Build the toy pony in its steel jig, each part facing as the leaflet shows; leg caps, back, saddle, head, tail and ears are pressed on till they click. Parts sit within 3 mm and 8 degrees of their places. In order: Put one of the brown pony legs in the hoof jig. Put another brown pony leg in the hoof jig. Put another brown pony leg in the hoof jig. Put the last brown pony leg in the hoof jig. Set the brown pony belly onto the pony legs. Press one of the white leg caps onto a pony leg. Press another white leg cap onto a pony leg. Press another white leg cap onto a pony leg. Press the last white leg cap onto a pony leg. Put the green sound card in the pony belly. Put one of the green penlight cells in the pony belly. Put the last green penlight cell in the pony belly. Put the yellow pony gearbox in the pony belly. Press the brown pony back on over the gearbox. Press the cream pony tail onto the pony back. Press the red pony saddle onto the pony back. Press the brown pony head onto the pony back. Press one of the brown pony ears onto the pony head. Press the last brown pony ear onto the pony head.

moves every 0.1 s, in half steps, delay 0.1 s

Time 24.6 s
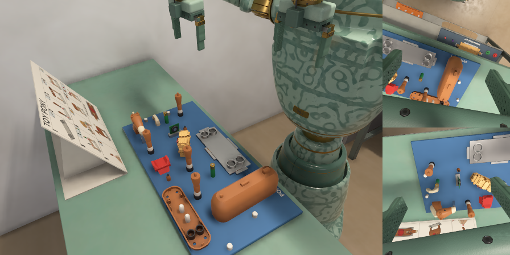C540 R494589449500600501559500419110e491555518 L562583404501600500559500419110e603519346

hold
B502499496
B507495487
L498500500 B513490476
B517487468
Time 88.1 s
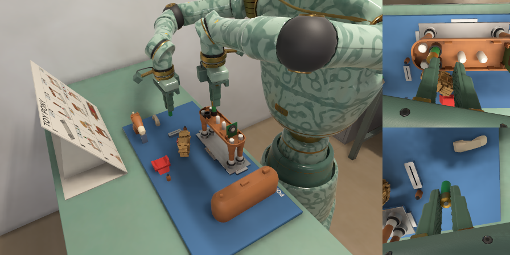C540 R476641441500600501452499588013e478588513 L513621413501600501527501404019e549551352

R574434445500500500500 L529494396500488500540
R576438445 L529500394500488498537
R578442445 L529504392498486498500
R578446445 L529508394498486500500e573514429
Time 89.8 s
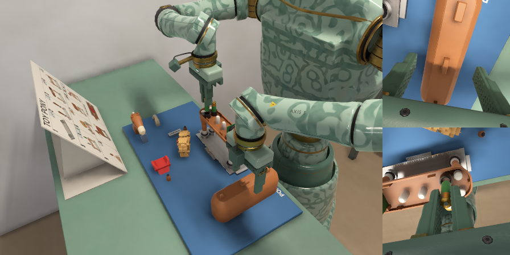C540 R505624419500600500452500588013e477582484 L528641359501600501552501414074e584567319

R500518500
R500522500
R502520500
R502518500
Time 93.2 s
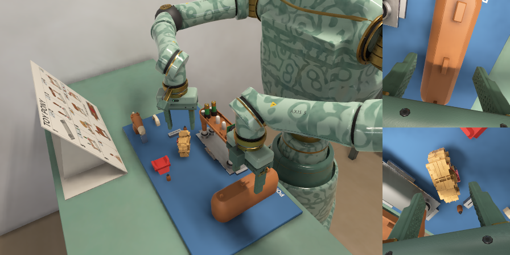C540 R484641410500600501400500507058e478581481 L528641359501600501552501414074e584567319

R500512500500496500500
hold
hold
hold
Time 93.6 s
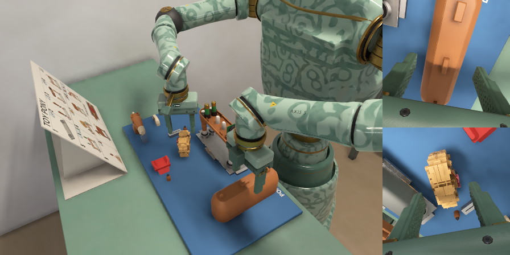C540 R484643410500600501400500504058e478582481 L528641359501600501552501414074e584567319

R502514502
R502532502
R500552502
R500558502
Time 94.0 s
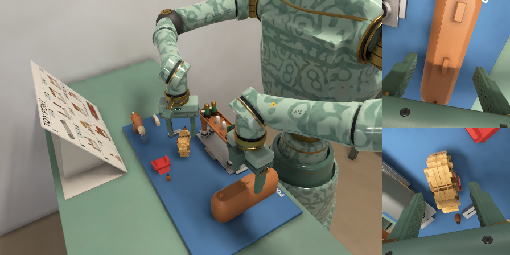C540 R484649410500600501400500504058e478586481 L528641359501600501552501414074e584567319

R500552502e506538499
R502536500
R502518500
hold
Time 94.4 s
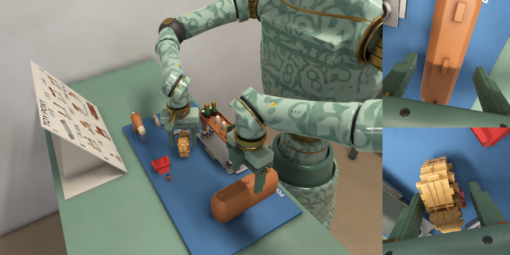C540 R484658410500600501400500504058e479592481 L528641359501600501552501414074e584567319

hold
R500498502500500500460
R500498500500500500460
R500498500500500500460
R502498500500500500490
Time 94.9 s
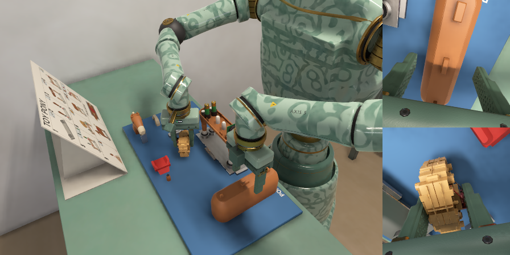C540 R484658410500600501400500504041e479591481 L528641359501600501552501414074e584567319

R500496502500500500490
R500484502500500500490
R500470500500502500500
R502468500500512500500
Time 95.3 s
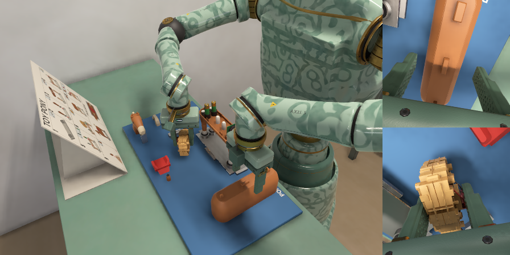C540 R484655410500600501400500504041e479590481 L528641359501600501552501414074e584567319

R502472500500522500500
R500472502500530500500
R500468500500536500500
R502466500500540500500
